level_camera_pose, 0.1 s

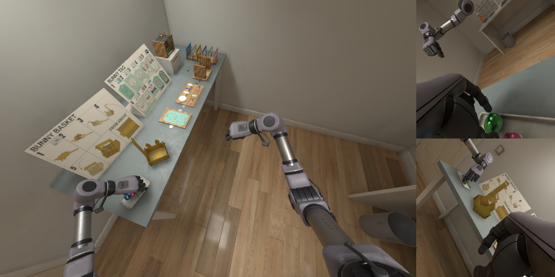R 121 632 357, -19 95 24, -98 -17 -10, 8, tips 15 30 124, 22 62 126, 5 44 74, -11 40 66, -27 38 60. L -350 756 130, 11 97 20, -98 14 -17, 18, tips 15 -23 124, 22 -69 125, 5 -43 74, -11 -40 66, -27 -37 59. Base. Camera 785, 0 87 49, 100 0 0
R530658339481595524402483490008t500500500i500500500m500500500r500500500l500500500 L413689282511597520402514483018t500500500i500500500m500500500r500500500l500500500 B500500500

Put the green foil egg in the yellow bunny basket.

Ri501501500m500500499r500500499l500500499 L412688282507597522404512475019t500501500i500499500
